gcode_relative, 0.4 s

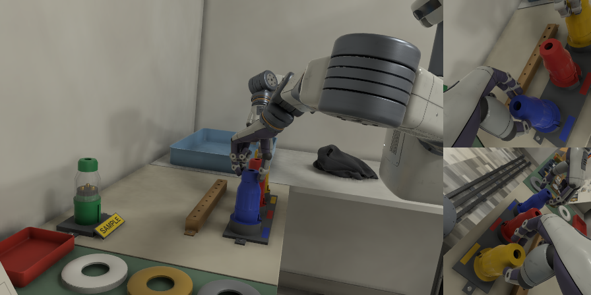R 447 -145 932, 0 0 -100, -14 99 0, 44, tips 15 17 124, 24 76 126, 7 77 126, -10 40 66, -22 39 59. L 452 95 932, -1 1 -100, -82 57 1, 44, tips 15 -17 124, 24 -76 126, 6 -76 126, -10 -40 66, -21 -39 59. Camera 374 938 1171, 17 -96 -21, -98 -20 9

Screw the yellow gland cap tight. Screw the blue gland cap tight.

T1 G91 G1 X-0.6 Y0.4 Z0.5 A0.1 B0.0 C43.0 S42.4
T1 M100 (thumb) 0.0 2.5 0.0
T1 M100 (index) 0.0 -2.9 0.0
T1 M100 (middle) 0.0 -3.8 0.1
T2 G91 G1 X0.1 Y-0.3 Z0.9 A-0.1 B-0.3 C43.2 S41.9
T2 M100 (thumb) 0.1 -2.4 0.0
T2 M100 (index) -0.5 3.7 0.0
T2 M100 (middle) -0.9 3.8 0.1
